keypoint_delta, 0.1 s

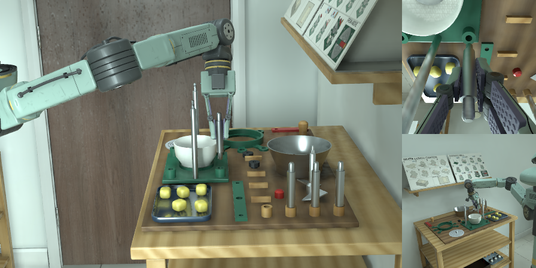R 32 450 1506, 0 93 -38, 100 0 -1, 17. Base. Camera 589, -1 29 96, 100 3 0

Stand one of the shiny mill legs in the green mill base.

R500503499517501500482501501 B500500500
